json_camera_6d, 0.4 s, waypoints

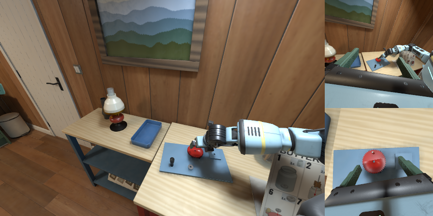R 218 212 671, -2 49 87, 100 -1 3, 106. L -283 -14 194, 73 -22 65, 68 35 -64, 110. Base. Camera 1450, 0 -86 -51
{"right": {"position": [0.218, 0.212, 0.671], "rotation": [-0.025, -0.871, 0.491, 1.000, -0.013, 0.028], "gripper": 0.106}, "left": {"position": [-0.283, -0.014, 0.194], "rotation": [0.092, -0.911, -0.403, 0.682, 0.352, -0.641], "gripper": 0.110}, "base": [0.000, 0.000, 0.000]}

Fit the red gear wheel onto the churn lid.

{"right": {"position": [0.198, 0.222, 0.678], "rotation": [-0.068, -0.870, 0.488, 0.997, -0.039, 0.070], "gripper": 0.106}, "left": {"position": [-0.283, -0.014, 0.195], "rotation": [0.091, -0.911, -0.402, 0.682, 0.351, -0.642], "gripper": 0.110}, "base": [0.000, 0.000, 0.000]}
